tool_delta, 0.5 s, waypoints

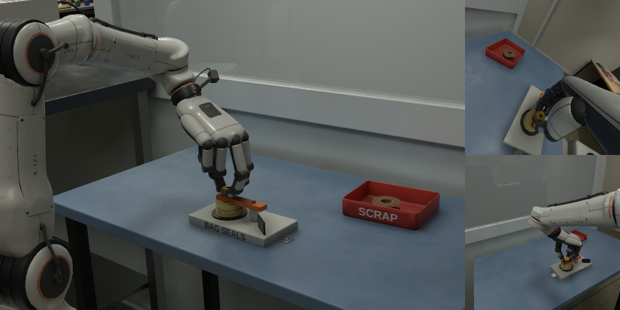R -35 483 1310, 2 100 1, 70 -1 -72, 18, tips 21 47 176, 34 85 177, 8 86 178, -14 61 80, -31 59 72. Base. Camera 569, -2 30 95, 100 5 0

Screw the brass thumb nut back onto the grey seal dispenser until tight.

R500500499499498619485t502527490i498488496m500487494r500500500l501500500 B500500500
